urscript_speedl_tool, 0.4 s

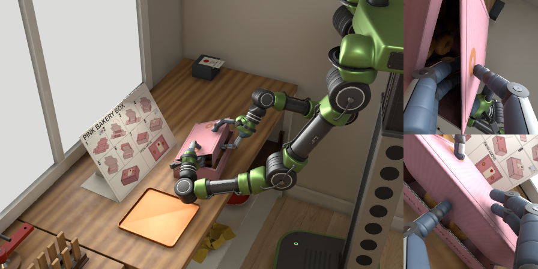R 73 1275 1638, -86 51 0, -35 -60 72, 55, tips 0 -36 145, 12 35 146, -12 36 146. L -6 1288 1574, 28 29 91, -25 -90 37, 5, tips 0 11 145, 12 -12 146, -12 -10 145. Base. Camera 1414, 0 61 79, 100 0 0

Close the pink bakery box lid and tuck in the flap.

speedl(in_tool([-0.008, -0.009, 0.001, -0.05, 0.04, -0.03]), a=5) # right
rq_move(143) # right
set_thumb([0.000, -0.002, 0.002]) # right
set_index([0.000, 0.000, 0.000]) # right
set_middle([0.000, 0.000, 0.000]) # right
speedl(in_tool([-0.055, 0.020, -0.004, 0.15, -0.11, 0.02]), a=5) # left
rq_move(237) # left
set_thumb([0.000, 0.025, 0.008]) # left
set_index([0.000, -0.028, 0.010]) # left
set_middle([0.000, -0.022, 0.007]) # left
set_base([0.000, 0.000, 0.000])
